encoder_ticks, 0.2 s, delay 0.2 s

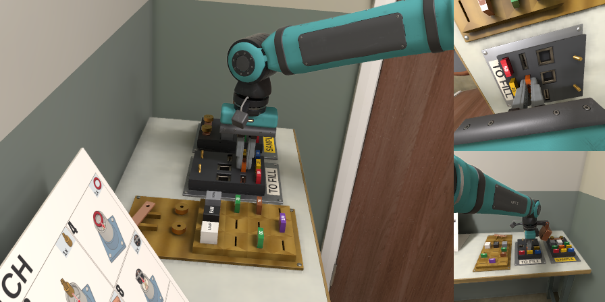R joints 49 -5 117 0 67 59, 404 -392 45, 0 0 -100, 95 -31 0, 8. Camera 710 424 521, -27 -84 -46, -96 27 7
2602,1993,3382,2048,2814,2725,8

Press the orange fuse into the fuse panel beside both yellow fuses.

2600,1993,3384,2046,2813,2728,18
